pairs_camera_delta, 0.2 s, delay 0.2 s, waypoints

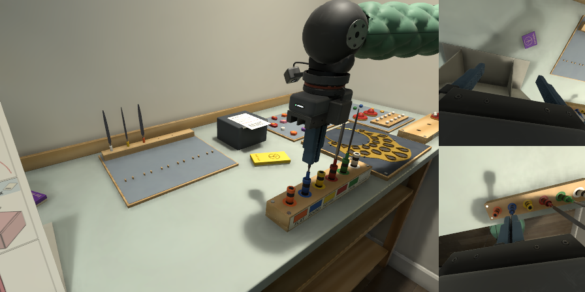R 171 18 469, 0 89 45, 81 -26 52, 4. L -426 -47 351, 1 90 44, 81 -26 52, 110. Base. Camera 349, -1 -90 -45

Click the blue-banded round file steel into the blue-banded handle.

R: position x=+0 y=+3 z=+1 rotation rx=+0.1 ry=+0.5 rz=-0.2 grip=+22 | L: position x=+0 y=+0 z=+0 rotation rx=+0.0 ry=+0.0 rz=+0.0 | base forward=+0 left=+0 turn_left=+0.0
